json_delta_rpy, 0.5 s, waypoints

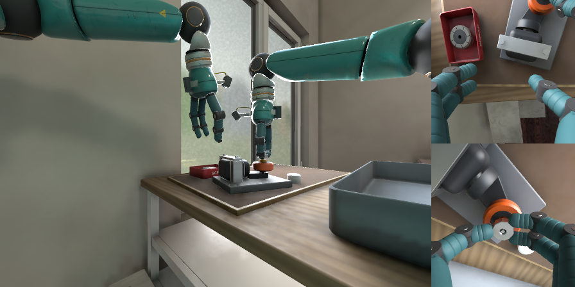R 617 -49 76, 0 0 -100, 97 -23 1, 16, tips 0 -19 129, 12 14 131, -12 13 131. L 574 84 140, 29 -9 -95, -77 -61 -17, 64, tips 0 41 146, 12 -40 146, -12 -41 147. Base. Head 8 0. Camera 173 13 116, 99 14 0, 14 -99 0

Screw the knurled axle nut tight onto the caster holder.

{"right": {"position": {"x": -1.9, "y": 1.1, "z": -0.2}, "rotation": {"roll": 0.1, "pitch": 0.1, "yaw": -62.3}, "grip": 0.00, "thumb": {"thumb_x": 0.0, "thumb_y": 5.5, "thumb_z": -2.8}, "index": {"index_x": 0.0, "index_y": -8.6, "index_z": -3.6}, "middle": {"middle_x": 0.0, "middle_y": -8.0, "middle_z": -4.0}}, "left": {"position": {"x": -0.6, "y": -0.1, "z": 0.5}, "rotation": {"roll": 0.0, "pitch": -0.1, "yaw": 0.0}, "thumb": {"thumb_x": 0.0, "thumb_y": 0.2, "thumb_z": 0.0}, "index": {"index_x": 0.0, "index_y": 0.0, "index_z": 0.1}, "middle": {"middle_x": 0.0, "middle_y": 0.4, "middle_z": 0.0}}, "base": {"forward": -0.1, "left": 0.0, "turn_left": 0.0}}
